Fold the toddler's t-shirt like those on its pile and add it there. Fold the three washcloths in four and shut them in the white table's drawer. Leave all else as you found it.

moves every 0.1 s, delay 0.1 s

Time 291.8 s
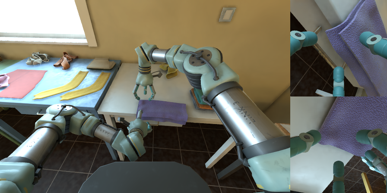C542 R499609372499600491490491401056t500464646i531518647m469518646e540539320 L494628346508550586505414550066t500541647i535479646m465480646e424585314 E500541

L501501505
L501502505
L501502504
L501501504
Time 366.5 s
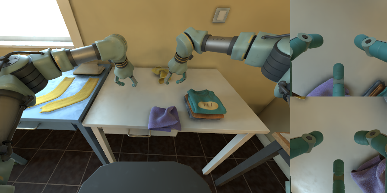C542 R538590389494594533515534407050t500467646i528516647m472516646e586529313 L478590384508591541516458589050t500533646i529484647m471483647e414542318 E500541

B549477487
B548478487
B545479488
B541482489
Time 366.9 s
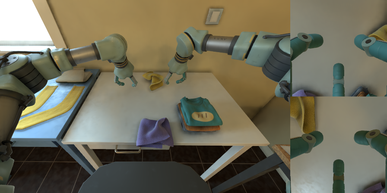C542 R538588390494594533516534407050t500467646i528516647m472516646e586527314 L478588385507591542516458589050t500533646i529484647m471483647e414540318 E500541

B535484491
B527488493
B518491495
B510496497
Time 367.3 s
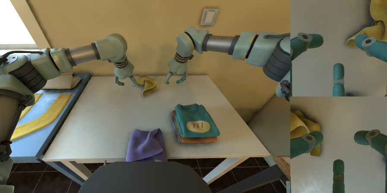C542 R538589387493594533516534407050t500467646i528516647m472516646e587527313 L478589382507591541515458589050t500533646i529484647m471483647e414540316 E500541

hold
hold
hold
hold
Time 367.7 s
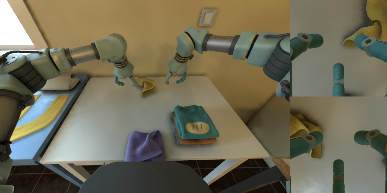C541 R537589389494594534516534407050t500467646i528516647m472516646e587528316 L477589385507591542516458589050t500533646i529484647m471483647e414541321 E500541

hold
hold
hold
hold
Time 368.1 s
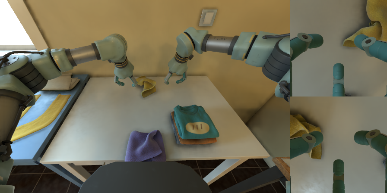C542 R537589390494594533516534407050t500467646i528516647m472516646e587528316 L477589385507591542516458589050t500533646i529484647m471483647e414541321 E500541

hold
R500498499
hold
hold
E500502
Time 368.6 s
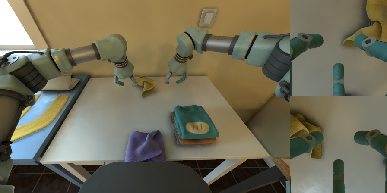C542 R537588387494594534517534407050t500467646i528516647m472516646e588527314 L477588382507591542515458589050t500533646i529484647m471483647e415540318 E500541

E500512
E500526
E500533
E500526
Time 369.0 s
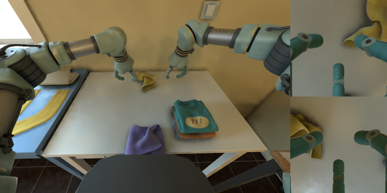C544 R537587388494594533517534407050t500467646i528516647m472516646e588526315 L477588382507591542515458589050t500533646i529484647m471483647e415540318 E500545

hold
hold
hold
hold
hold
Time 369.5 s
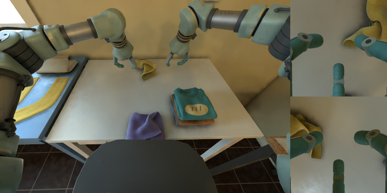C549 R540586388494594533516534407050t500467646i528516647m472516646e590525315 L480586383507591542515458589050t500533646i529484647m471483647e418538319 E500549

hold
B500501500
B500508500
B500521501
B500536501
B499549501
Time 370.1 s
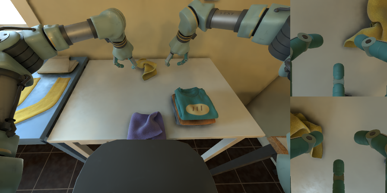C549 R538586388493594533516534407050t500467646i528516647m472516646e587525315 L478586383506591542516458589050t500533646i529484647m471483647e414538319 E500549

B499558502
B499562502
B500562502
B500559502
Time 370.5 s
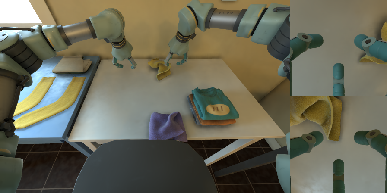C549 R536589388494594534515534407050t500467646i528516647m472516646e586528314 L476589383508591542516458589050t500533646i529484647m471483647e413542320 E500549

B500553502
B499543501
B499530501
B500516501
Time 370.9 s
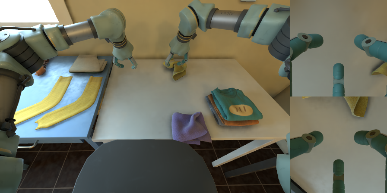C549 R536587388494594533517534407050t500467646i528516647m472516646e588526314 L476587382507591542515458589050t500533646i529484647m471483647e415539318 E500549

hold
hold
hold
hold
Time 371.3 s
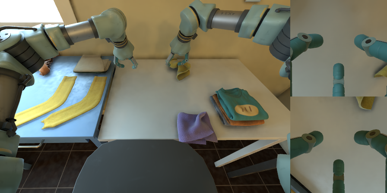C549 R538585387494594534516534407050t500467646i528516647m472516646e588524314 L478585383507591542516458589050t500533646i529484647m471483647e416537319 E500549

hold
hold
hold
hold
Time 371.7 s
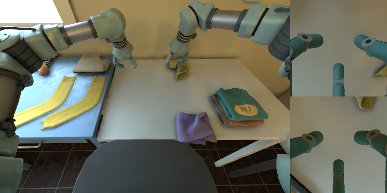C549 R537585387494594534516534407050t500467646i528516647m472516646e587524314 L476585382507591542516458589050t500533646i529484647m471483647e414537319 E500549

Rt500501500 Li499500500m501500500
R501499498501500502500t500505500i496498500m504498500 L499497497501501500500t500496500i495502500m504503500
R500498498503500505500 L496496495503502499500
R501499499505500509500t500505500i496498500m504498500 L493493493506503498500t500496500m504502500
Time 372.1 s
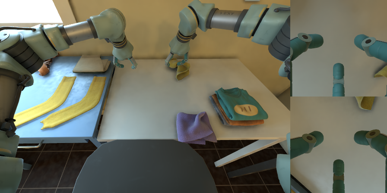C549 R537585387493594534516534407048t500469646i528516647m472516646e587524314 L477585382507591542516458589048t500532646i528484647m472484647e414537318 E500549

R502499499506500512500t500504500i496498500m504498500 L491492490508503497500t500497499i495503498m505502498
R503500499508501515500t500502499i497498499m503498499 L490490488509504497500t500499500i500501500m501500500
R504500499509501517500t500506498i492495497m507496497 L489489486510506497500i501500500
R504500499510501519500t500501500i499499500m501499500 L488489486511506497500
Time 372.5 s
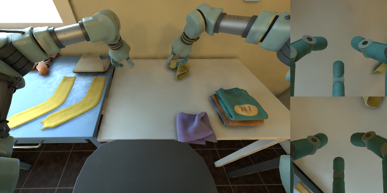C549 R537585387482590540511542410037t500474646i523514646m477513646e595528311 L474583380512587549518450585038t500528646i523487646m477486646e407538316 E500549

R504500499509501519500t500503499i496498499m503498499 L487489485512506496500
R503500499509500520500t500498502i502501502m498501502 L487489486512506496500
R503500500510500519500t500498501 L486488486512506496500
R503500500510501520500t500498501 L487488486511507496500
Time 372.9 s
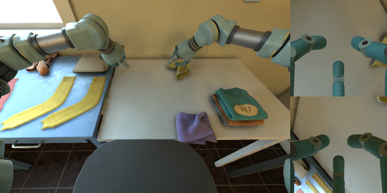C549 R538585388464579550499553415030t500477646i519511645m480512645e606538306 L470579376519579559521438576040t500528646i524486646m476486647e396541310 E500549

R503500499510501519500 L487489485511506496500
R503500499510501519500 L487489486511506496500
R503500499510500519500 L487489486512506497500
R503500499509500518500 L488489487511506497500
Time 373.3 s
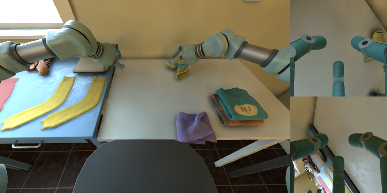C549 R538585389448562558485561422034t500475647i521512647m479512647e615548300 L466575371527569567524428565040t500528646i524486646m476486647e386545304 E500549

R502500499508500516500 L489490489510505497500
R501500499507501513500 L492492491507504497500
R501500499505501509500 L494494493505503498500
R501500499503501505500 L496497495503502499500
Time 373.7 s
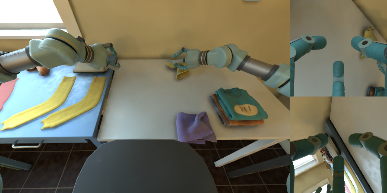C549 R539585389438545564473564428034t500475647i521512647m479512647e619558296 L462572368534559573525420554040t500528646i524486646m476486647e379549297 E500549

hold
hold
hold
hold
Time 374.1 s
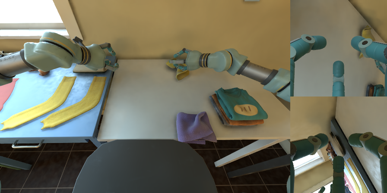C549 R539585389436541566470565430034t500475647i521512647m479512647e620560295 L461572367535557574525418552040t500528646i524486646m476486647e377550296 E500549

hold
R498498499
hold
R498498498
L500498499
R499499498
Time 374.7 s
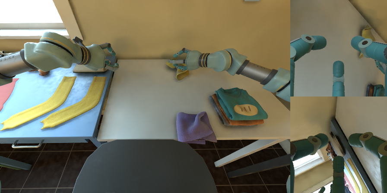C549 R539585389436541566470565430034t500475647i521512647m479512647e620560295 L461572367535557574525418552040t500528646i524486646m476486647e377550296 E500549

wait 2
R499498499
R498497498500499501500
R496495498500499503500e498499502
R493493497500499504500e497497504
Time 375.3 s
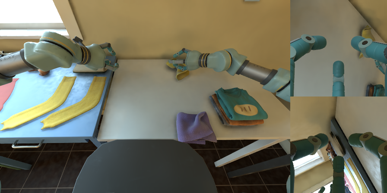C549 R539585389436541565470565430034t500475647i521512647m479512647e620560295 L461571367535557574525418552040t500528646i524486646m476486647e377550296 E500549

R490491497500498506500e497499503
R487488496500498508500e497500503
R484485496500498510500e496500504
R483483495500498511500e495501505
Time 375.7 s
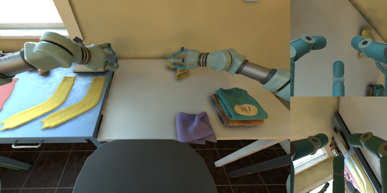C549 R536583389432536564467562429034t500475647i521512647m479512647e619559295 L461571367535557574525418552040t500528646i524486646m476486647e377549296 E500549

R481480495500498513500e495501505
R481476495500498515500e494501506
R480474496500499517500e494501506
R481472497499500518500e493501507
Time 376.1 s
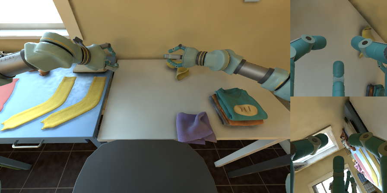C549 R530577388426526562460557428034t500475647i521512647m479512647e618559296 L461572367535557574525418552040t500528646i524486646m476486647e377550296 E500549

R483470499499501519500e493500507
R485469501498502520500e493499507
R488469503498504520500
R491471505497505520500
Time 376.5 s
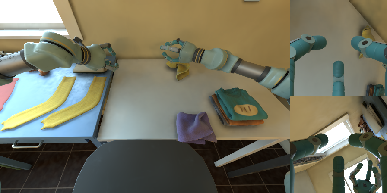C549 R524566388423510563448546428034t500475647i521512647m479512647e617558298 L461572367535557574525418552040t500528646i524486646m476486647e377550296 E500549

R495471508496507521500e491503508
R498475510494509521500e491502508
R502479513493511520500e491501508
R505484515491512518500e491499508
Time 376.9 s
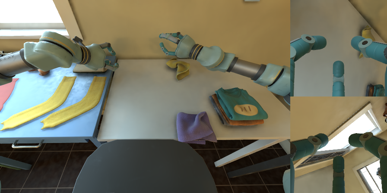C549 R522556391427494568433528431034t500475647i521512647m479512647e615557301 L461571367535557574525418552040t500528646i524486646m476486647e377549296 E500549

R507491516489514517500e491499508
R510497517488515515500e489500509
R511504516486516514500e489500509
R513509516485516512500e489498509
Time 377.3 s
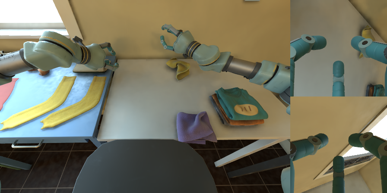C549 R524553397440489580420505441034t500475647i521512647m479512647e612556303 L461571367535557574525418552040t500528646i524486646m476486647e377549296 E500549

R514517514483517509500e489498509
R515523512481517506500e490497508
R514527508480517504500
R514532503479516502500
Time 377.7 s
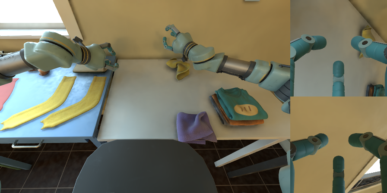C549 R529558403458499591410485458034t500475647i521512647m479512647e609555305 L461571367535557574525418552040t500528646i524486646m476486647e377549296 E500549

R514536499479515500500
R514537495478515498500e491494507
R514538491478514497500e492495506
R514537487478513495500e492495506
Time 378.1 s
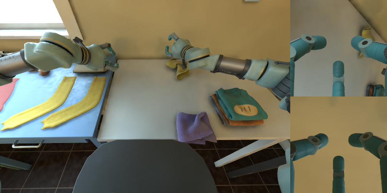C549 R535571404475522594405476481034t500475647i521512647m479512647e607553307 L461572367535557574525418552040t500528646i524486646m476486647e377550296 E500549

R513535484478511494500e492493506
R512533481479510493500
R511531479480508492500
R511528477481507492500
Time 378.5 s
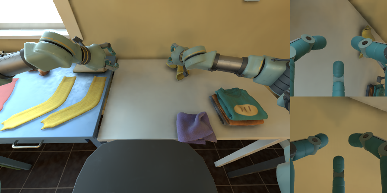C549 R540584399490547588402480500034t500475647i521512647m479512647e605551309 L461571367535557574525418552040t500528646i524486646m476486647e377550296 E500549

R511524477483506492500
R510521477484505492500e492496505
R509518479486504493500
R508515481487503494500
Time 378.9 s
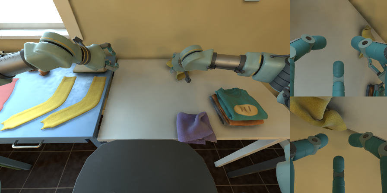C549 R544594391502564577401490511034t500475647i521512647m479512647e603548310 L461572367535557574525418552040t500528646i524486646m476486647e377550296 E500549

R507512483489503494500
R505508485491502495500
R504505488493501496500
R503504491495501497500e497503502
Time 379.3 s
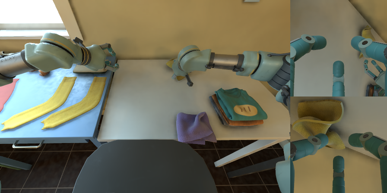C549 R546600385509574567401499515034t500475647i521512647m479512647e602547311 L461572367535557574525418552040t500528646i524486646m476486647e377550296 E500549

R502502494e497504502
hold
hold
hold
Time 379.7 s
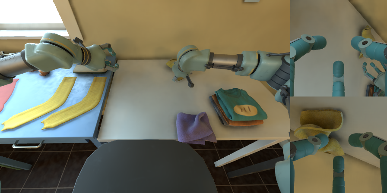C549 R547602383512576563401503516034t500475647i521512647m479512647e601547311 L461572367535557574525418552040t500528646i524486646m476486647e377550296 E500549

hold
hold
R501498499
hold
hold
R501498499
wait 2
R501502501
R501506504
R501512509
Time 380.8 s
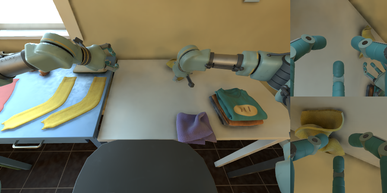C549 R548602383512576563401502516034t500475647i521512647m479512647e601547311 L461572367535557574525418552040t500528646i524486646m476486647e377550296 E500549

R500516512
R500519514
R501520514
R502517513
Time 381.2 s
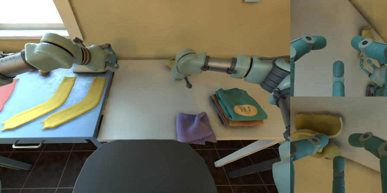C549 R548608388512577563401502516034t500475647i521512647m479512647e599551312 L461572367535557574525418552040t500528646i524486646m476486647e377550296 E500549

R502515511
R502511509
R502509507
R502505505
